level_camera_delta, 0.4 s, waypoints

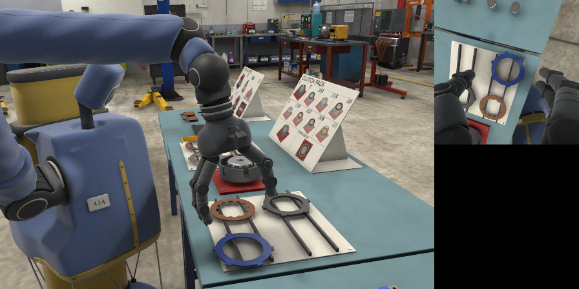R 34 359 690, 20 98 -9, -91 15 -38, 130, tips 0 -77 177, 15 76 178, -15 76 178. Base. Camera 1340, -1 32 95, 100 3 0

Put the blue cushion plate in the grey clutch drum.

R510587511508493525501t500500500i500500500m500500500 B500500500
